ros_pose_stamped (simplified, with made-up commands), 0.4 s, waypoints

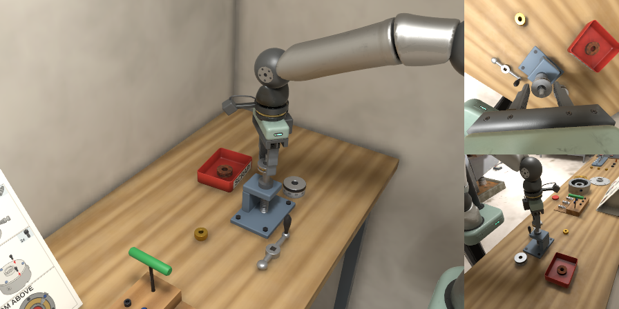R 538 25 151, 0 -1 -100, 71 -70 1, 49. Camera 146 790 747, 44 -70 -56, -84 -55 2
pose: {position: {x: 0.5380, y: 0.0249, z: 0.1513}, orientation: {x: 0.922, y: 0.387, z: 0.000, w: 0.004}}
gripper: {position: 0.0490}

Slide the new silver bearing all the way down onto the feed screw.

pose: {position: {x: 0.5380, y: 0.0249, z: 0.1652}, orientation: {x: 0.922, y: 0.387, z: 0.001, w: 0.004}}
